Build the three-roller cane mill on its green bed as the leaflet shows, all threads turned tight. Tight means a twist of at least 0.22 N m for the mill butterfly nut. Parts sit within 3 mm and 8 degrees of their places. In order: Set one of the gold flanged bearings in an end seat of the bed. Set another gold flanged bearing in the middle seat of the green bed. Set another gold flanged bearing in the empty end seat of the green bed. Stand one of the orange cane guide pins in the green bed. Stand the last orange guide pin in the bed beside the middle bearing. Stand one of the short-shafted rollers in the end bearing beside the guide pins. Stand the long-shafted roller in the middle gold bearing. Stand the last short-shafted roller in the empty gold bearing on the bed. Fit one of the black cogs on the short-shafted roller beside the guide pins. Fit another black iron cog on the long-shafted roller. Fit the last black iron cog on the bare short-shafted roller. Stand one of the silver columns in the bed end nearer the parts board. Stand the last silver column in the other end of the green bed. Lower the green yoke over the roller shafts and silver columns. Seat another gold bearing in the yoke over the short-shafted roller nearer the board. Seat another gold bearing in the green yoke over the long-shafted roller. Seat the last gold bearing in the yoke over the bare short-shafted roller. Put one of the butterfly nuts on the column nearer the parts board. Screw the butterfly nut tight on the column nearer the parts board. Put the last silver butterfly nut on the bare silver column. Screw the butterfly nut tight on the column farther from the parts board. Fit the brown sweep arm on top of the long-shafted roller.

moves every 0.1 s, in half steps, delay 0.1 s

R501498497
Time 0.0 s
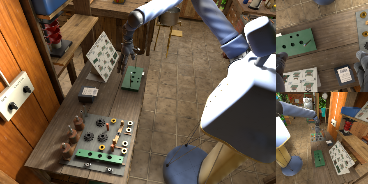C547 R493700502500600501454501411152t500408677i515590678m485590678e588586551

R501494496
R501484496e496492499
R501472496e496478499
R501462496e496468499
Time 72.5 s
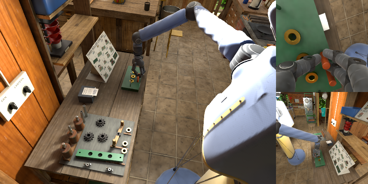C547 R518764547510599492584488447002t500487676i515511677m485512677e602618548

Ri500508501m500507501
Rt500498500i500503500m500503500
Rm500501500
R500494497
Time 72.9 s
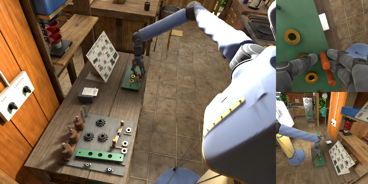C547 R518764547510599492584488447021t500478676i515521678m485521678e602618548

R500482497
R500464497
R499438496
R496416491e512464504
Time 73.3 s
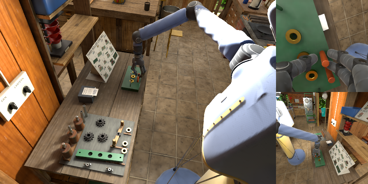C547 R518761547510599492584488447020t500478676i515521678m485521678e603617548

R491404480
R481400469503500500500
R469406456
R461414444t500495500i500505500m500505500
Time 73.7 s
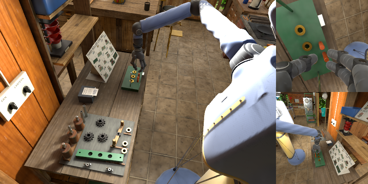C547 R515739543508599494584490447020t500478676i515521678m485521678e607607549

R450428433t500486500i500513500m500513500e454470486
R446444423500498500500t500479500i500521500m500520500e444476483
R441458417t500482500i500518500m500518500e437484481
R440470412500500500500t500490500i500511500m500511500e429486476
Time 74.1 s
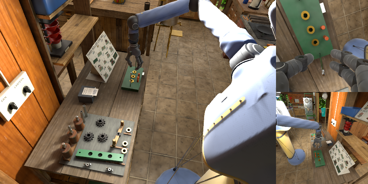C547 R505726531508600494584490447045t500465676i515533678m485533678e600602547

R439480413501500502500e424492473
R436486413e426494472
R438496412
R438500409501500502500
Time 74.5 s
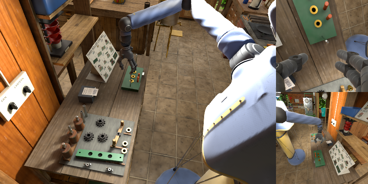C547 R491722512507600495585491447065t500456676i515543678m485543678e584599541

R438506412
R438506412
R438510412500500503500e422506455
R438508412e426506454
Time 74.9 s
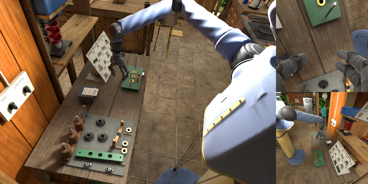C547 R477724493507600496585492447065t500456676i515543678m485543678e567601533

R439508413e426514452
R440510412502500503500e427520449
R438510412e425516443
R438510412e428514440
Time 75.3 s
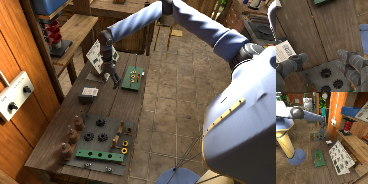C547 R463727475506600497585494447065t500456676i515543678m485543678e550602522

R436510410e427520434
R438510412502500503500e430520432
R438508412e433518430
R440512412e436520427
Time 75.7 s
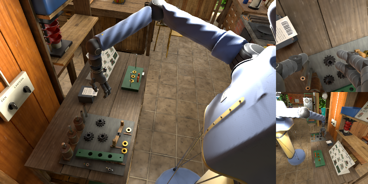C547 R448729456505600498585495447065t500456676i515543678m485543678e534605507

R439510413501500504500e438520423
R439510413e441520420
R438510412
R438512412502500503500
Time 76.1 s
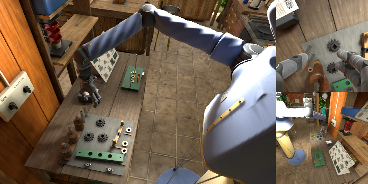C547 R435732437503600498585496447065t500455676i515543678m485543678e520608490

R440512415
R443512420
R456520438
R472526456
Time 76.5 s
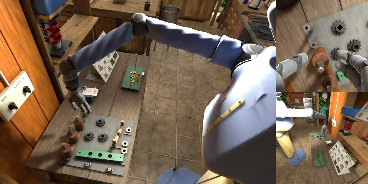C547 R420736417503600499585497447065t500455676i515543678m485543678e507614466

R488526479501500504500
R498520494
R504512499
R503502498
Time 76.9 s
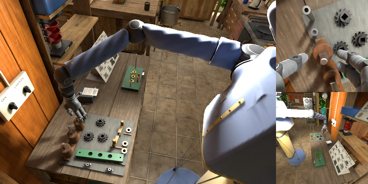C547 R417741414502600499585498447065t500455676i515543678m485543678e506617464

hold
hold
R504512495
R505528497
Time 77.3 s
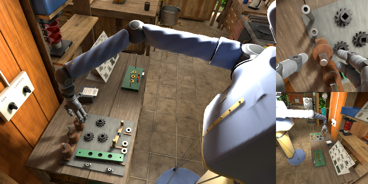C547 R417742414501600499585499447065t500455676i515543678m485543678e506618464

R506538498
R503536498
R503530498
R502518499
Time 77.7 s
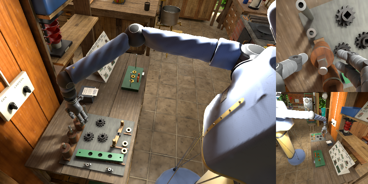C547 R417750414501600499585498447065t500455676i515543678m485543678e505623463

R502506499e494506487
hold
hold
Rt500504500i500496500m500496500
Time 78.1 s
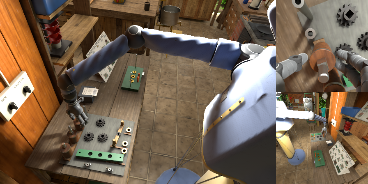C547 R417753414501600499585498447065t500455676i515543678m485543678e505624462

Rt500505500i500495500m500495500
Rt500505500m500495500
Rt500505500i500495500m500495500
Rt500505500i500495500m500495500
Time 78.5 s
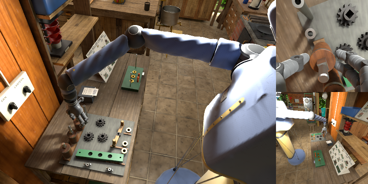C547 R417753414501600499585498447057t500460676i515539678m485539678e505624462

Rt500501500i500495500m500495500
Rt500499500i500495500m500500499
Rt500506499i500497500m500496499
Rt500518496i500490498m500488497
Rt500528492i500482495m500480495
